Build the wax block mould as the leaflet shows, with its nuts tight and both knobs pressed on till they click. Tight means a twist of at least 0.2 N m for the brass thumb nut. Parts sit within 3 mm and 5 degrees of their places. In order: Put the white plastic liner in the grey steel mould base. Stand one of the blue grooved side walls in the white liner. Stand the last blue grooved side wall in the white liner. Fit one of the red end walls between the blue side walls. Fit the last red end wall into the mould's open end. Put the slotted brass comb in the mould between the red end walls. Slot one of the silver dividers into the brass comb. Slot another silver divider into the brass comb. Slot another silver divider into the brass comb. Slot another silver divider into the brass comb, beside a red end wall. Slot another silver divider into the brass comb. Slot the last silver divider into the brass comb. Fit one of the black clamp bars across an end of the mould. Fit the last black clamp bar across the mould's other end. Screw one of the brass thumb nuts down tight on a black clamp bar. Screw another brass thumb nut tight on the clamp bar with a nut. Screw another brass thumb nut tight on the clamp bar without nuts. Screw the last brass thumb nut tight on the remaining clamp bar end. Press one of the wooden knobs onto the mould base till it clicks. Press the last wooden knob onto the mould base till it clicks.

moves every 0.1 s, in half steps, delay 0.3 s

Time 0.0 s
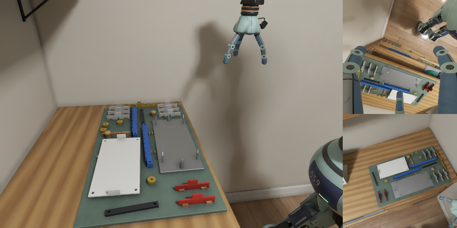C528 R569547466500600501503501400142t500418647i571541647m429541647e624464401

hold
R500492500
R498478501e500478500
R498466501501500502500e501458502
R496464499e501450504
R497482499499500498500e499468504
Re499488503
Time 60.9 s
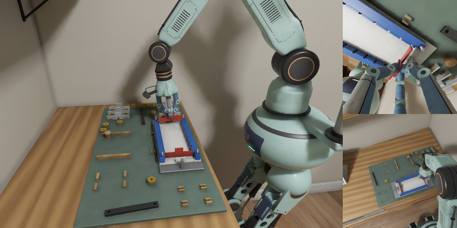C528 R501601451515599499485503599000t500491646i504505645m494505645e548474446

R499502504501498504500
R496504503499498504500
R498506498499498504500
R501504494500502502500
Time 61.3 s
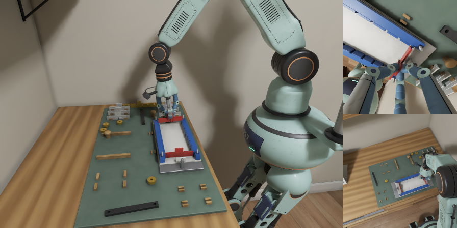C528 R500602452514599499484503599000t500491646i505504645m495505645e548474446

R502502491500504502500
R501504496
R501506504498498502500
R503508505499498504500
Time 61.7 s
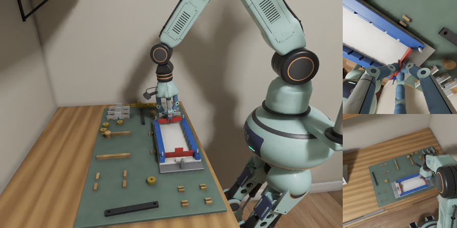C528 R500603451511599499484503599000t500491646i504505645m494505645e548474446

R504508501499500506500
R504508499
R502510502
R500510502
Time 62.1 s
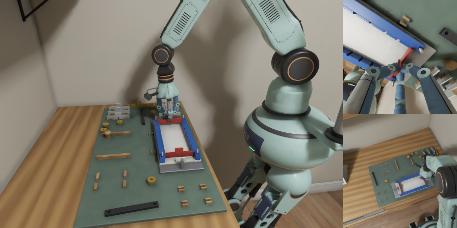C528 R500604452509600498484503599000t500491646i504505645m494504645e548474446

R498510500
R498510500
R500506500
hold
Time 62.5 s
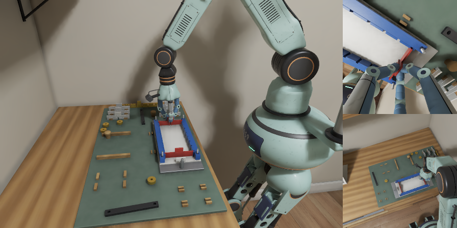C528 R501607452508600498484503599000t500491646i504505645m494504645e547474447

hold
Rt500515492i483488487m518489487
R500500500t500505498i495496497m506496497
Rt500499500i501501500m499501500
R500498500t500497500i503502500m497502500
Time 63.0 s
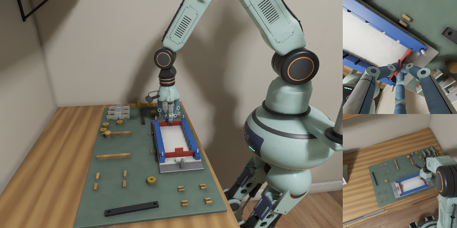C528 R501607451507600498484503599000t500491646i504505645m494505645e547475447

R500484500t500495499i505503499m495503499
R497470505t500499500i502500500m498500500
R484472522500500502500t500496500i506502501m494502501
R468482543i506502501
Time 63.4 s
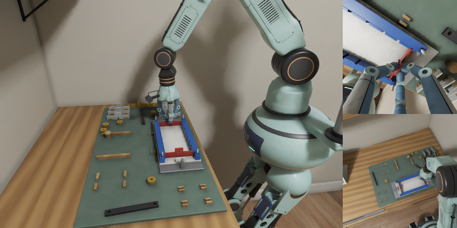C528 R501607452508600498484503599006t500487647i507506646m492506646e547474447

R449492563500500502500
R438498578501500504500m497501500
R433500583503500505500
R431500585503500505500i501500500
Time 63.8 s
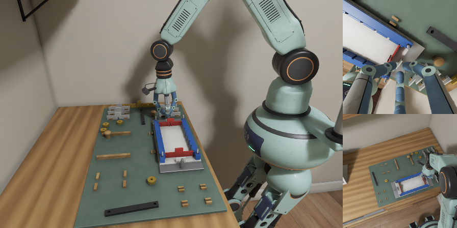C528 R494601460506600498484503599017t500483646i514509646m486508646e547474450

R431500585503500505500
R432500587503502505500
R433500585501500506500
R436502580501500506500
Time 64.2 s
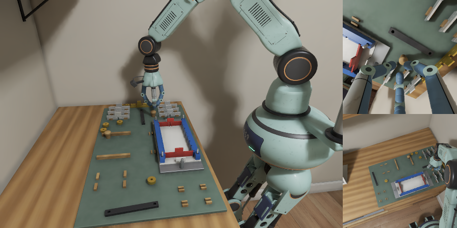C528 R481601477503600499484501599019t500483646i515509646m484509646e542480457

R448508565
R461512549503500504500
R478514525
R494514509
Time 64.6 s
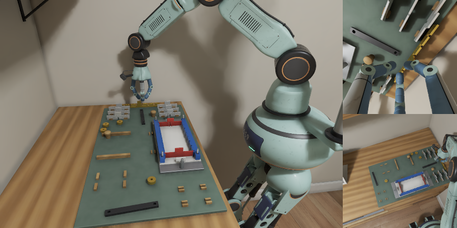C528 R467601495500600500484500599019t500483646i515509646m484509646e535491466

R498510502
R500504500
hold
hold
